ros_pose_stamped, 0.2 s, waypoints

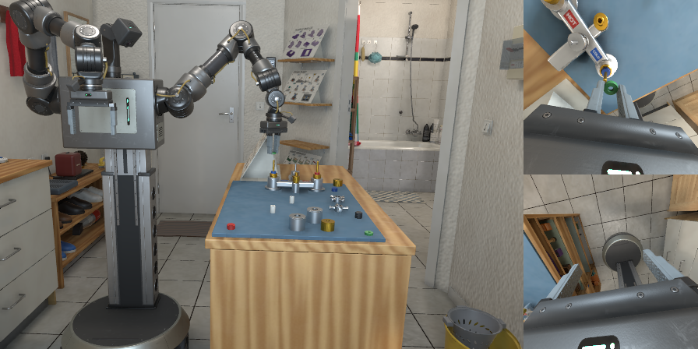R 452 60 1144, 0 0 -100, 0 -100 0, 110. L 60 633 1033, 1 -1 -100, 64 -77 1, 24. Base. Camera 1725 524 1292, -98 4 -21, 3 100 3
right_pose: {position: {x: 0.4522, y: 0.0602, z: 1.1444}, orientation: {x: -1.000, y: 0.000, z: 0.000, w: 0.000}}
right_gripper: {position: 0.1100}
left_pose: {position: {x: 0.0604, y: 0.6329, z: 1.0334}, orientation: {x: 0.940, y: 0.341, z: 0.001, w: 0.005}}
left_gripper: {position: 0.0240}
base: {forward: 0.0000, left: 0.0000, turn_left: 0.000}

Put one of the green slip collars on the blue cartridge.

right_pose: {position: {x: 0.4528, y: 0.0608, z: 1.1441}, orientation: {x: -1.000, y: 0.000, z: 0.000, w: 0.000}}
left_pose: {position: {x: 0.0496, y: 0.6391, z: 1.0224}, orientation: {x: 0.940, y: 0.341, z: -0.001, w: 0.003}}
left_gripper: {position: 0.0000}
base: {forward: 0.0000, left: -0.0001, turn_left: 0.000}
